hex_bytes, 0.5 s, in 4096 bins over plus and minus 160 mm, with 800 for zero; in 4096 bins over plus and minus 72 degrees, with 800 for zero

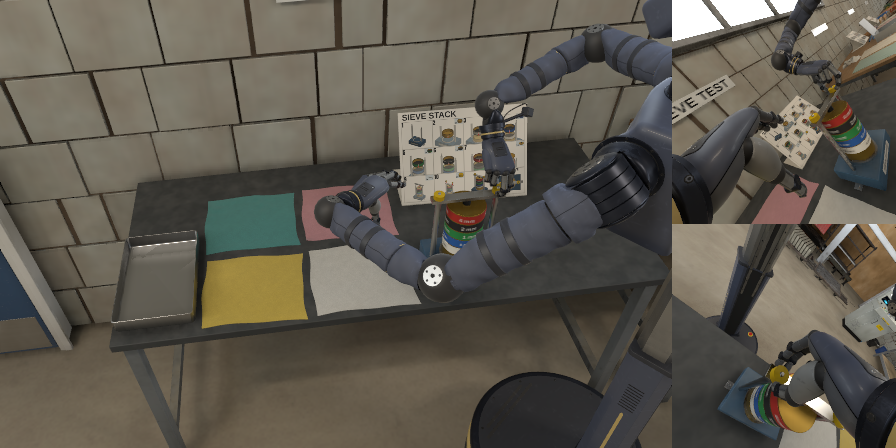R 403 1037 1215, 0 100 0, 20 0 -98, 22, tips 14 24 124, 24 60 126, 6 61 125, -10 42 56, -22 41 51. L 102 996 1119, 38 82 43, -54 58 -61, 96, tips 15 12 123, 21 -106 124, 4 -106 125, -13 -107 122, -28 -104 102. Base. Camera 1324, -2 69 72, 100 3 0

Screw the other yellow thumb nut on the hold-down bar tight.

7FB8038037FD806B38EE68098357F27FE7F27F47FD7DF7F5800800800800800800800800800800800800000800800800800800800800800800800800800800800800800800800
